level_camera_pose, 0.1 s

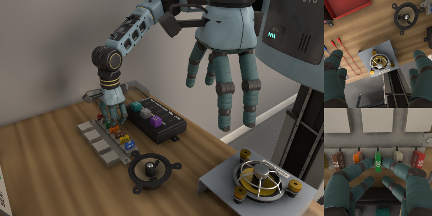R -161 449 648, 0 100 0, -61 0 79, 13, tips 18 -14 131, 19 15 131, -19 15 131, -19 -14 131. L 86 172 316, 0 100 0, -24 0 97, 112, tips 19 66 131, 19 -66 131, -19 -66 131, -19 66 131. Base. Camera 1328, 0 52 85, 100 -1 0
R460612412500600500439500579013t500500500i500500500m500500500r500500500 L521543329500600500476500597112t500500500i500500500m500500500r500500500 B500500500

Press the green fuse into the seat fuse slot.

R460612412500600500439500579012t500502500i500498500m500498500r500502500
